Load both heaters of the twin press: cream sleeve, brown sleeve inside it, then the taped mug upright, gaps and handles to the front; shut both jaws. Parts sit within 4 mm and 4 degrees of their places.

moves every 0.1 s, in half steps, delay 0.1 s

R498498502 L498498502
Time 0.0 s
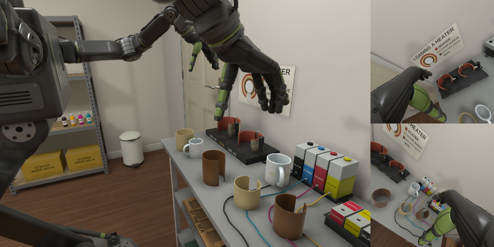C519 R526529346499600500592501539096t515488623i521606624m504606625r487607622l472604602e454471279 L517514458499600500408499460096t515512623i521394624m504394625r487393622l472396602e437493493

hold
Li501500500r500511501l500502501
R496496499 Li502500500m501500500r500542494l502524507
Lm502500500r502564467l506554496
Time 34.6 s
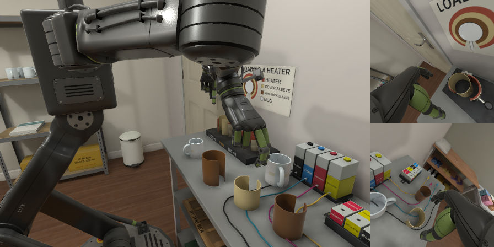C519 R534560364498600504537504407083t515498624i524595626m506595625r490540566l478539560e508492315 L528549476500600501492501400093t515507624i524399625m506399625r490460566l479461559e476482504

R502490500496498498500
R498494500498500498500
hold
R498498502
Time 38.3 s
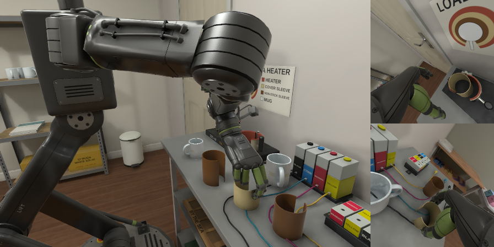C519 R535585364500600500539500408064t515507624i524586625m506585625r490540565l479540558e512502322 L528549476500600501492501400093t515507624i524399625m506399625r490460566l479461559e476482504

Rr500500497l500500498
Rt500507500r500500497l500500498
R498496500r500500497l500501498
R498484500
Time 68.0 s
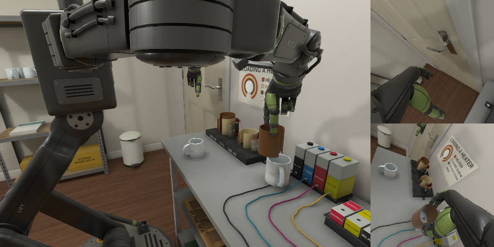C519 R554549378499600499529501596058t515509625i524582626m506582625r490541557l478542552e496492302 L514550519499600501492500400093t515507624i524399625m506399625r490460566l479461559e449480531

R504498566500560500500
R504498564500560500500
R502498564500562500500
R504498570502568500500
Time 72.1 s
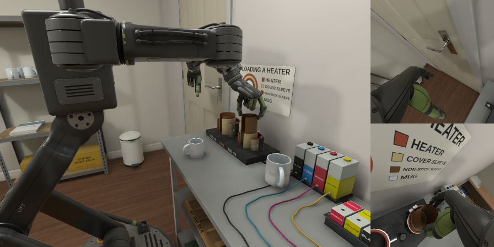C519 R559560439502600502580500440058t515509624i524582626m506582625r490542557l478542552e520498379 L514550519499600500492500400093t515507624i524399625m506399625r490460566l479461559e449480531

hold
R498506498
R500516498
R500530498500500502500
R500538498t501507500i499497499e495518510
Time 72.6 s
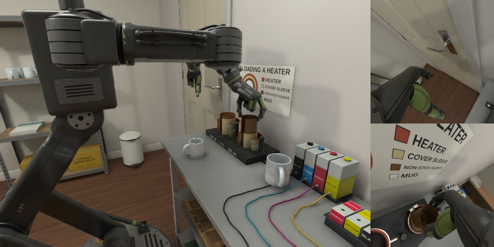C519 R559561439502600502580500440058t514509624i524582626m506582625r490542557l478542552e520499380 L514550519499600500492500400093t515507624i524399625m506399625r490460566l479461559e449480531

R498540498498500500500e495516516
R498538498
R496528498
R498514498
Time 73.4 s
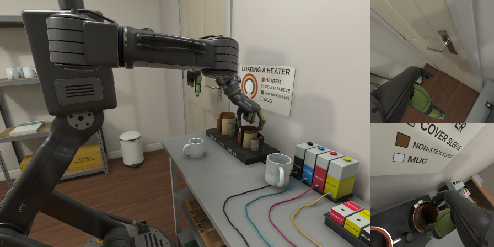C519 R559573439501600501580500440058t515509624i524582625m506582625r490542558l478542552e519504382 L514550519499600500492500400093t515507624i524399625m506399625r490460566l479461559e449480531

Rt501500500i500499500m500499500
Rt500498500i500502500m500502500
Rt500496500i500504500m500504500
Rt500491500i500511500m500511500r500500502l500500501
Rt500493500r500500503l500498504
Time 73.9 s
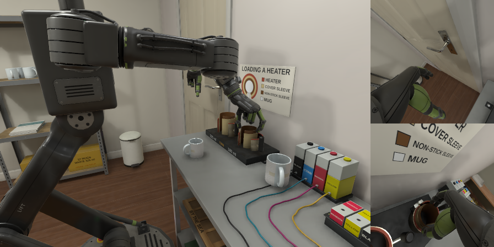C519 R559573439501600501580500440064t515506624i524585625m506585625r490542558l478542552e519505382 L514550519499600500492500400093t515507624i524399625m506399625r490460566l479461559e449480531

Ri500506500r500500504l500499503
Rm500502500r500500504l501498505
Rr500500502
Rr500500502
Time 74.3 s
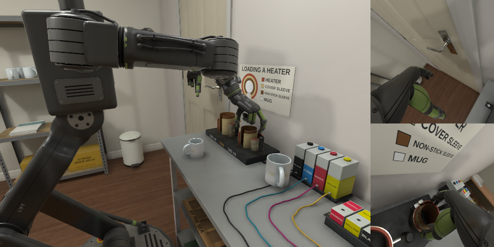C519 R559573439501600501580500440078t515500624i524593625m506593625r490542562l478540557e519505382 L514550519499600500492500400093t515507624i524399625m506399625r490460566l479461559e449480531

Rt500501500r500500502l500500502
hold
Rr500499501
R500490496t500498500i500502500m500502500r500499501
R500480494500496500500
R499470486500482500500r500499501
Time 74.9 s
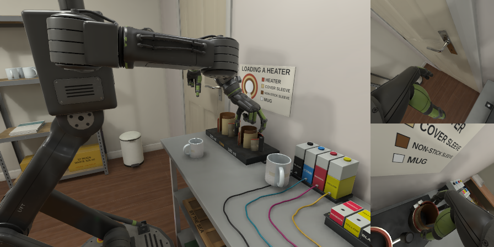C519 R559572439501600501580500440079t515500624i524594625m506594625r490541565l478539559e519504382 L514550519499600500492500400093t515507624i524399625m506399625r490460566l479461559e449480531

R500464472500460500500
R504466458500442500500
R505476450500430502500e512468395
R503484448500426502500e503474388
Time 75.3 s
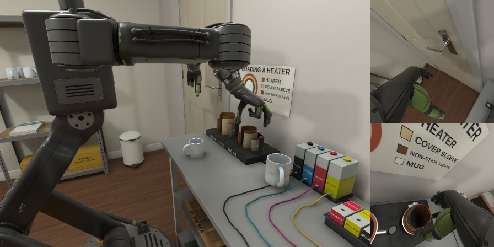C519 R560566433501600501596500470081t515499624i524595625m506595625r490540566l478539560e522499369 L514550519499600500492500400093t515507624i524399625m506399625r490460566l479461559e449480531

R503490448500424500500e494482391
R505494450502424500500e486484397
R503500448500424500500e480492403
R505496450500424500500e477490412
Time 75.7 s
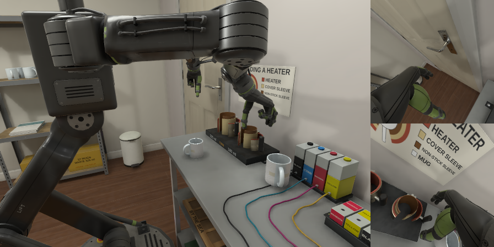C519 R561564422500600501596500527081t515499624i524595625m506595625r490540566l478539560e521494345 L514549519499600500492500400093t515507624i524399625m506399625r490460566l479461559e449481531

R503502450500426502500e476488430 Le502500498
R505496454500432500500e481478451 Le502498498
R504496460500440498500e484484465
R504496466500444498500
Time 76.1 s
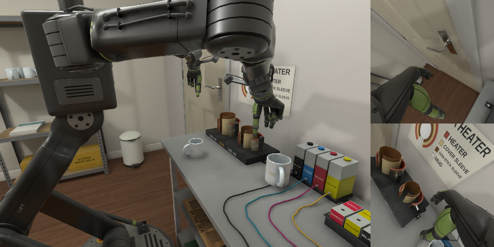C519 R562565413499600500573501568081t515499624i524595625m506595625r490540566l478539560e516491329 L514550519499600500492500400093t515507624i524399625m506399625r490460566l479461559e449480531

R504498466500446500500
R504498466500446500500e489540479 Le502502498
R502498464500444500500e489556483
R500498460500438500500e494558496
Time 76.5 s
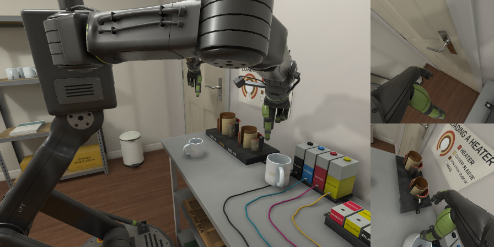C519 R563564404499600499535501594081t515499624i524595625m506595625r490540566l478539560e513494323 L514550519499600500492500400093t515507624i524399625m506399625r490460566l479461559e449480531

R503498454500428498500
R503502452500422498500
R503504452500422498500
R503512454498426498500
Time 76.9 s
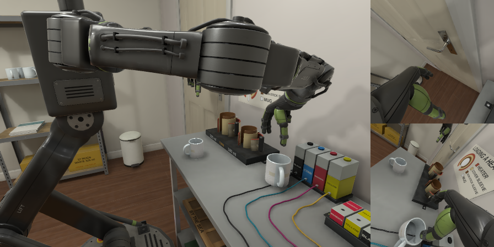C519 R564565394500600500482500598081t515499624i524595625m506595625r490540566l478539560e513503325 L514549519499600501492500400093t515507624i524399625m506399625r490460566l479461559e449480531

R502518458498432500500
R502520470498450500500
R499520484498472500500
R498514492498488498500
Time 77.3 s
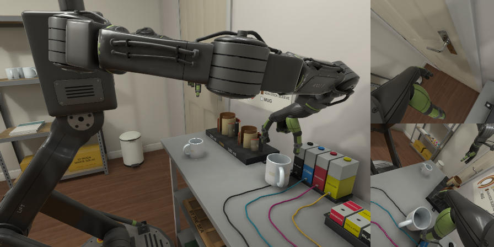C519 R565569386500600500443500582081t515499624i524595625m506595625r490540566l478539560e517507335 L514550519499600500492500400093t515507624i524399625m506399625r490460566l479461559e449480531

R498506496
hold
hold
hold
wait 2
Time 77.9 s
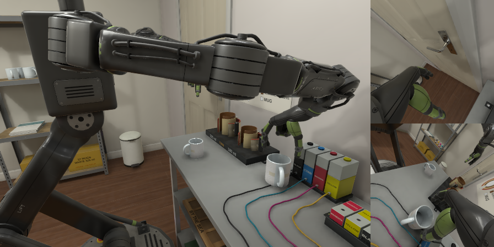C519 R565571385500600500440501580081t515499624i524595625m506595625r490540566l478539560e517508336 L514550519499600500492500400093t515507624i524399625m506399625r490460566l479461559e449480531

R498496504
hold
hold
hold
R496508500e504500508
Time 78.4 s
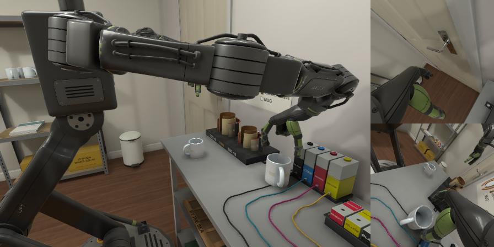C519 R565570386500600499440501580081t515499624i524595625m506595625r490540566l478539560e518508337 L514550519499600500492500400093t515507624i524399625m506399625r490460566l479461559e449480531

R496520502502502502500e501506512
R496532504
R494538504t500502500i500499500
R496532500t500507501i500496501m500497500
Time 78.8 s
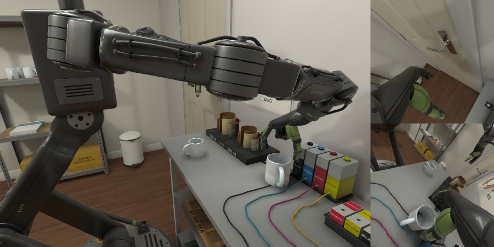C519 R565575386499600500441499581081t515499624i524595625m506595625r490540566l478539560e518509338 L514550519499600500492500400093t515507624i524399625m506399625r490460566l479461559e449480531

R498522500t500504500i500497500m500496500
R498512500t500508501i500496501r500500499l501500499
Rt500499500i500501500m500499500r500500501l501500500
Ri500500499
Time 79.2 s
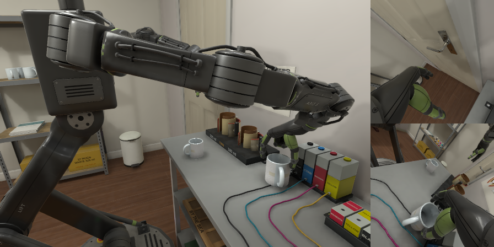C519 R565581387499600500441499581073t515504625i524591626m506592625r490540566l478539559e518512340 L514550519499600500492500400093t515507624i524399625m506399625r490460566l479461559e449480531

Rt500502499i500498499m500495500r500500501
Rt500503500i500496500
Rt500504500i500493501m500495500
Rt500505500i500494500m500495500
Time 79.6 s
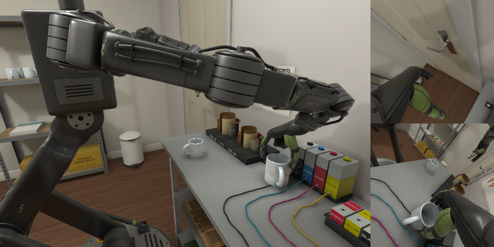C519 R565581386499600500441499581068t515506624i524589625m506588625r490540566l479539560e518512340 L514550519499600500492500400093t515507624i524399625m506399625r490460566l479461559e449480531

Rt500504500m500495500
Rt500499500i500501500m500495500
Rt500504500i500498500m500499500r500500499
Rt500512499i499494500m500496499r500500497l500500498
Rt501520499i499491500m500493499
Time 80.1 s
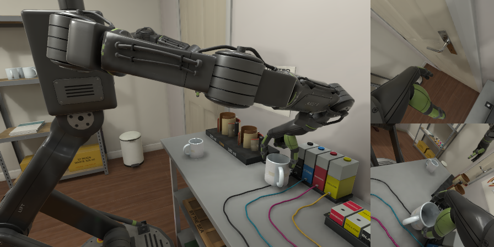C519 R565581386499600500441499581063t515506625i524586625m506584626r490540566l479539559e517512340 L514550519499600500492500400093t515507624i524399625m506399625r490460566l479461559e449480531

Rt501520498i499491499m500491498r500500497l501500497
Rt501520498i499489499m500490498r500500497
Rr500500497l501501498
Rr500500497l500500498
Rr500500497l500500498
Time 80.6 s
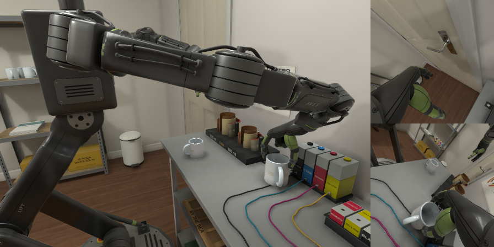C519 R565581386499600500441499581060t515509624i524585625m506584625r490540561l479540555e517512340 L514550519499600500492500400093t515507624i524399625m506399625r490460566l479461559e449480531

hold
R496494500r500501497l500501498
R496484500
R498470500
R498444502r500501498l500501498
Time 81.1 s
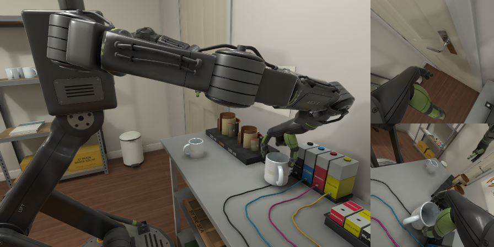C519 R565579386499600500441500581060t515509624i524584625m506584625r490541558l479541553e517512339 L514550519499600500492500400093t515507624i524399625m506399625r490460566l479461559e449480531

R496420504
R495406510500504500500e501456482
R493404520500508500500r499502499e503452486
R490406537500512500500
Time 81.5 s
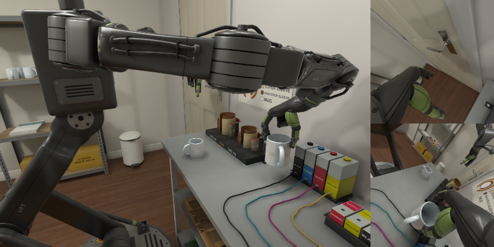C519 R565562388500600500443500582060t515509624i524584625m506584625r490542556l478541551e517505335 L514550519499600500492500400093t515507624i524399625m506399625r490460566l479461559e449480531

R484416559500518500500
R479436579500524500500
R478454595500530500500
R476474605500534500500e510484527
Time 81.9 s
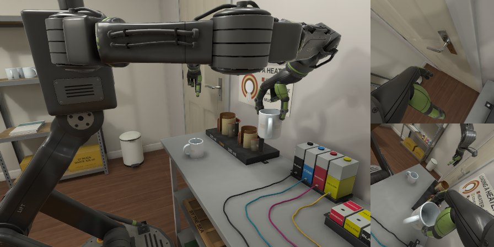C519 R561546402500600500456500590060t515509624i524584625m506584625r490543556l478542551e518497334 L514550519499600500492500400093t515507624i524399625m506399625r490460566l479461559e449480531

R475488611502536500500e510488533
R473496611502536500500e512494541
R473496611502536500500e513486549
R475500611500536500500
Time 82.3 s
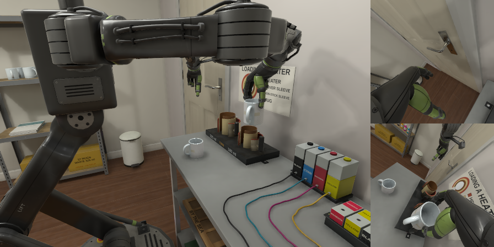C519 R557544426500600500481500598060t515509624i524584625m506584625r490543556l478542551e520495341 L514549519499600500492500400093t515507624i524399625m506399625r490460566l479461559e449479531

R475498611500536500500
R473496611502536500500
R476498609502534498500e503476578
R478500605500534498500e499472588
